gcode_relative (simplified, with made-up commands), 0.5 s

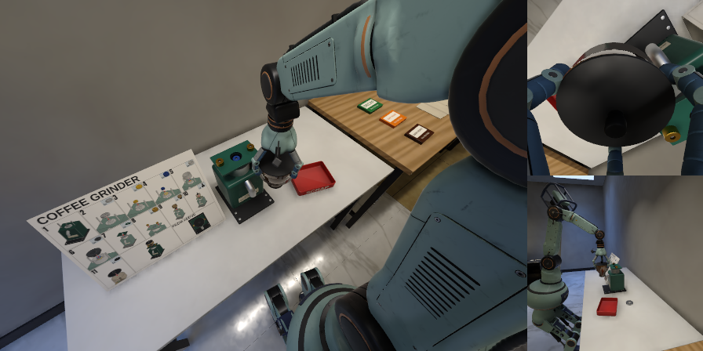R 371 9 1011, 0 0 -100, 85 53 0, 102, tips 0 -60 147, 51 29 147, -51 29 147. Base. Head -22 53. Camera 44 182 1452, 55 -22 -80, -37 -93 0

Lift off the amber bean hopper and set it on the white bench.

G91 G1 X-45.3 Y-39.4 Z-105.0 A0.0 B0.0 C-7.7 S87.5
